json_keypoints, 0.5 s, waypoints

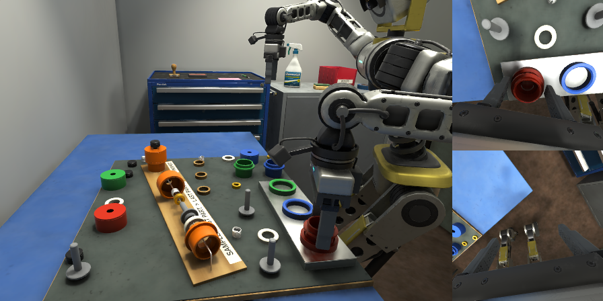R 391 -157 1044, 0 0 -100, 0 -100 0, 110. L 184 495 878, 0 0 -100, 13 -99 0, 66. Base. Camera 218 941 1170, 28 -89 -35, -95 -30 3
{"right": {"points": [391.0, -157.1, 1164.3, 391.2, -92.0, 1044.3, 391.0, -222.0, 1044.3]}, "left": {"points": [184.1, 495.1, 998.4, 189.3, 452.6, 878.4, 178.0, 537.5, 878.4]}, "base": [0.0, 0.0, 0.000]}

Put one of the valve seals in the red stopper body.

{"right": {"points": [390.9, -157.3, 1164.6, 391.0, -92.2, 1044.7, 390.9, -222.2, 1044.6]}, "left": {"points": [218.7, 494.0, 1028.0, 222.9, 459.1, 907.9, 213.6, 529.0, 908.0]}}
